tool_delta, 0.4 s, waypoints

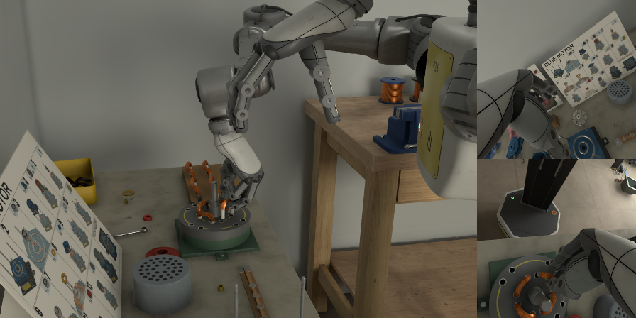R -16 468 1020, -35 92 20, 77 40 -49, 3, tips 17 40 134, 26 60 135, 7 59 136, -11 46 61. L 59 191 669, 0 100 0, 97 0 24, 104, tips 9 10 133, 25 -112 135, 6 -113 135, -11 -113 131. Base. Camera 566, 0 35 94, 100 0 0

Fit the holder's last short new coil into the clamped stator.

R501501509500500500497t500514495i498494498m499494497r500500500 L500500500500500500500 B500500500
